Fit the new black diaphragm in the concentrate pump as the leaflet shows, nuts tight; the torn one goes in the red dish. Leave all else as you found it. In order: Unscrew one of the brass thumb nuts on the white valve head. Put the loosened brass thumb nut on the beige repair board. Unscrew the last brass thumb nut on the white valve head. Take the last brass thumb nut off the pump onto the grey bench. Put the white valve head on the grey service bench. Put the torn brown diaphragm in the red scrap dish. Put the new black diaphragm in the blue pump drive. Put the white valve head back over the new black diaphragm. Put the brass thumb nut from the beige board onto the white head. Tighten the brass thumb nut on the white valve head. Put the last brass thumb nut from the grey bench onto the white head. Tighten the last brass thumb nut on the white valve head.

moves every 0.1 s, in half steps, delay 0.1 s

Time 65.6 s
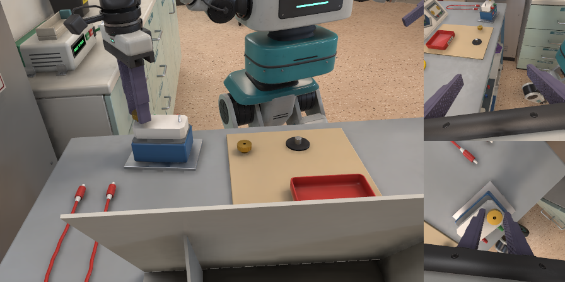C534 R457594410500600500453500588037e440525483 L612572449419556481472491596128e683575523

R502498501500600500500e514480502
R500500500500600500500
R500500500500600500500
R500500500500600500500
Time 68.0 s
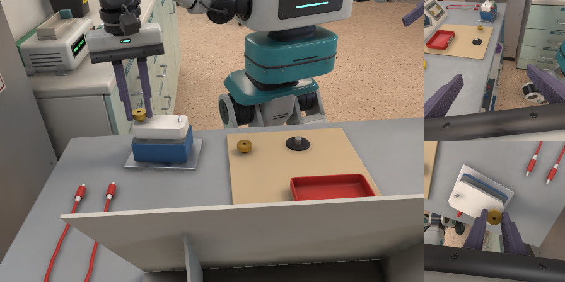C534 R456593410500600500405500468027e437532482 L612572449419556481472491596128e683575523

R500494500500402500500e496516494
R500494500500402500500
R502494501500400500500
R502494501500400500500
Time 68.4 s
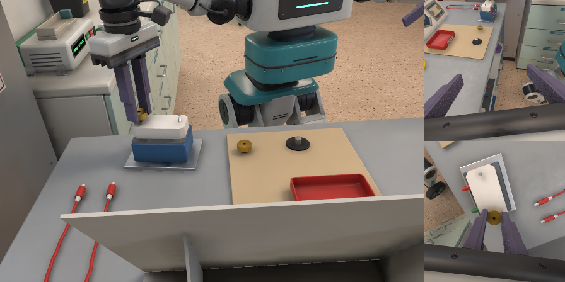C534 R456593410500600500454500411027e436536481 L612572449419556481472491596128e683575523

R500498500502408501500
R500502500502444501500
R499502502500482500500
hold
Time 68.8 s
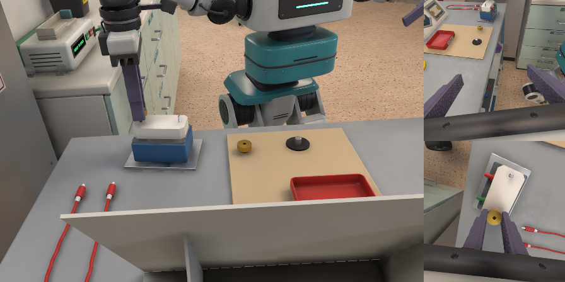C534 R457592410499600500515500401027e436536481 L612572449419556481472491596128e683575523

R500500500
hold
R500492500
R500484500
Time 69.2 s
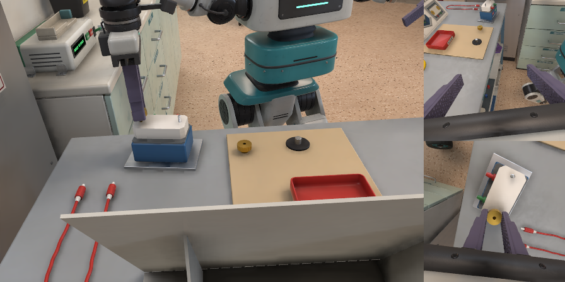C534 R457593410500600500516500401027e436537481 L612572449419556481472491596128e683575523

R500474500
R496470499500502500500
R480472489500518500500
R459478478500538500500
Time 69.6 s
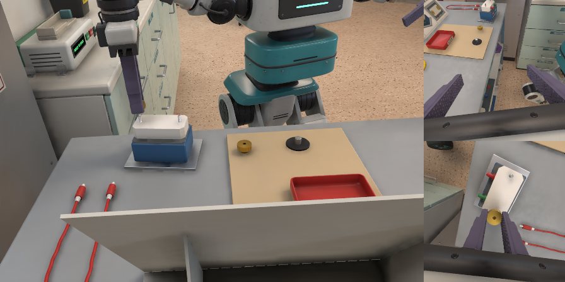C534 R456588410500600500515500401027e437534481 L612572449419556481472491596128e683575523

R433490467500552500500
R415506459500562500500
R422536462499572502500
R440566470499576504500
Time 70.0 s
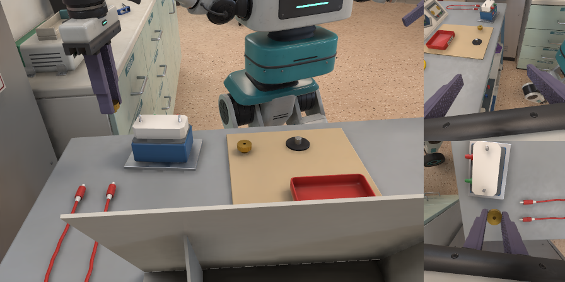C534 R443585403501600501478501403027e441531476 L612572449419556481472491596128e683575523

R468588483499572502500e489536490
R489598494499564502500
R498588499497550501500
R500566500498536499500
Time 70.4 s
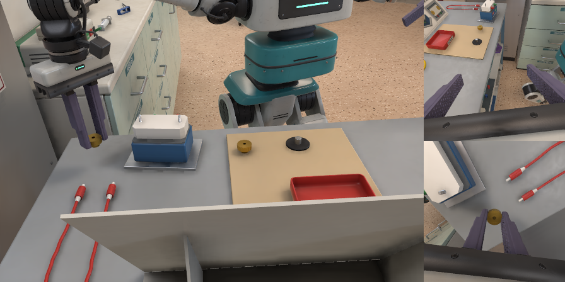C534 R435603399500600501430500428027e440537473 L612572449419556481472491596128e683575523

R500544500498520499500
R500530500500506500519
R500514500
R500502500500500500500
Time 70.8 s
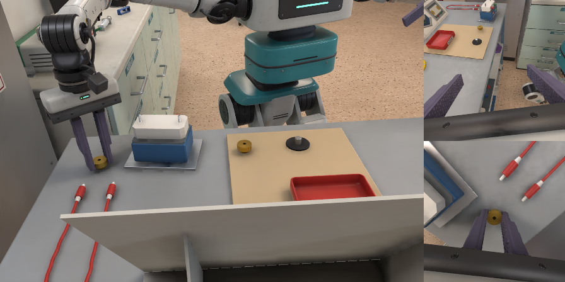C534 R434615399500600500419500442027e439541473 L612572449419556481472491596128e683575523

hold
hold
hold
R500470500500510500500
R500438500500520500500
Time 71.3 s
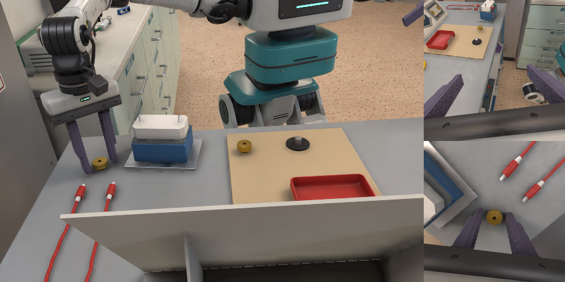C534 R434615399500600500419500442046e439541473 L612572449419556481472491596128e683575523

R502414501500528500500
R506408502498532499500
R522414505487536500500
R537430510477536501540e466494558
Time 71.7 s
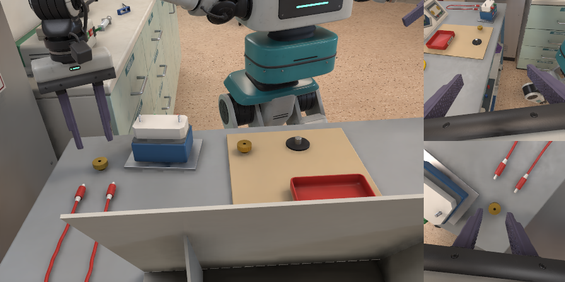C534 R435598399500600499409500459046e441534474 L612572449419556481472491596128e683575523

R546458515470532501540
R547484516471524499540
R541494511475516498540e460562537
R531498508482512498540e473564517
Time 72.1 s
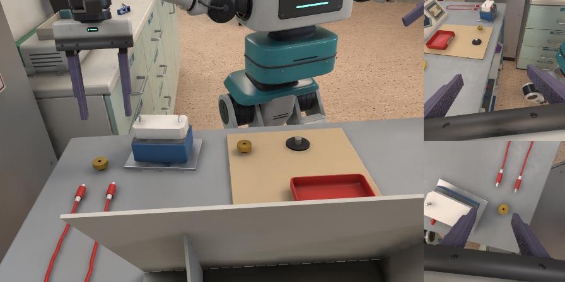C534 R444588402497598478402493483080e431539488 L612572449419556481472491596128e683575523

R525500506486510498540
R523500508486508498540e487552506
R527496507484508499540e489532515
R532496506482508498525e492492531
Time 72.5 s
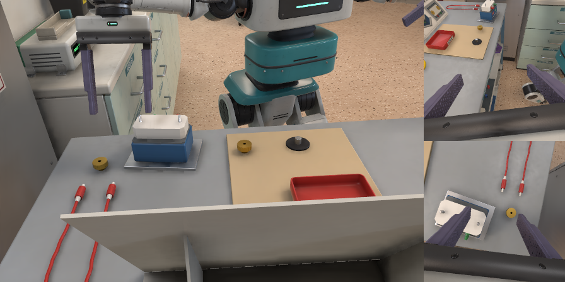C534 R450587403496594466401493492103e427552491 L612572449419556481472491596128e683575523

R532496511480510498500e493468548
R534498513478512497500
R540496513472512495500
R547494516471514492500
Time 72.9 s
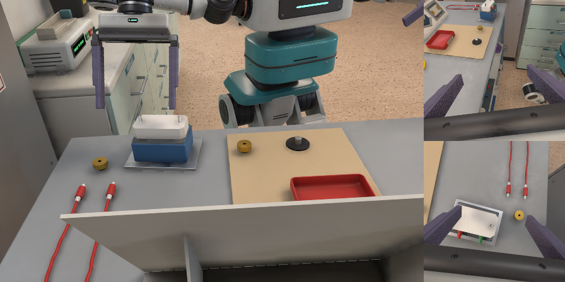C534 R458587405494587451400494501128e425548500 L612572449419556481472491596128e683575523

R544494514475512492500
R530498510481506494500
R515500505491502497500
hold
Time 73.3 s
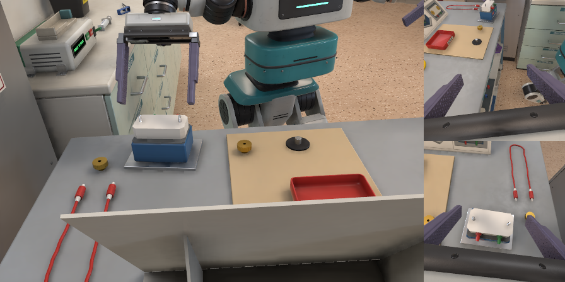C534 R466586408493576436401499511128e425543510 L612572449419556481472491596128e683575523

R501500498
hold
hold
R500504500
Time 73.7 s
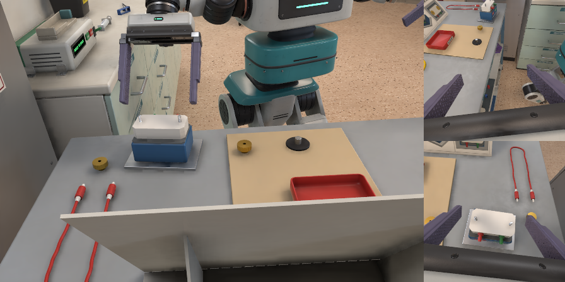C534 R467586408493576435401500511128e425543510 L612572449419556481472491596128e683575523

R500522494
R497540489500502500500
R497544491
R499540496
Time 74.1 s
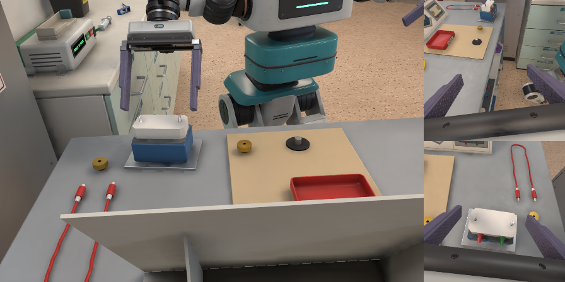C534 R467590407493576435401500511128e425543509 L612572449419556481472491596128e683575523

R501536498
R501530498
R500518500
hold
